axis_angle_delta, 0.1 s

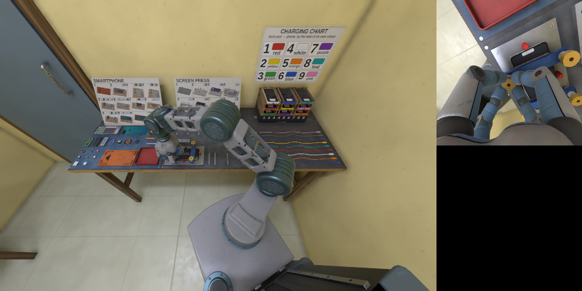R 497 155 67, 0 0 -100, -12 -99 0, 19, tips 0 -19 157, 18 0 157, 0 19 157, -20 0 157. Base. Head -27 52. Camera 8 130 717, 55 -28 -79, -45 -89 0

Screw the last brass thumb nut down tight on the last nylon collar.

position: -0.1 -0.1 0.1; rotation: -0.01 0.00 -1.00 27.2; gripper: 0.4; thumb: 0.0 1.0 -0.5; index: -1.7 0.0 -0.9; middle: 0.0 -1.7 -0.9; ring: 1.8 0.0 -0.9
base: 0.0 0.0 0.0
